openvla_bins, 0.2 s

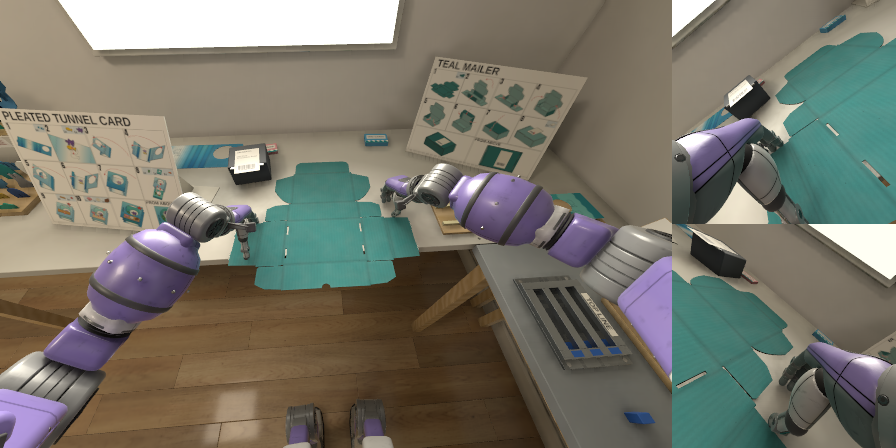R 163 -54 676, -3 54 84, -32 -81 50, 41, tips 15 19 124, 21 74 126, 4 74 125, -12 75 122. L -232 34 608, 0 65 76, 6 76 -65, 96, tips 15 12 123, 21 -106 124, 4 -107 125, -12 -107 122. Base. Camera 1328, 0 -59 -80

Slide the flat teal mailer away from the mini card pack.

128 130 125 128 128 128 114 128 128 128 128 128 128 128 128 128 128 128 128 128 130 124 129 127 126 255 128 128 128 128 128 128 128 128 128 128 128 128 128 128 128
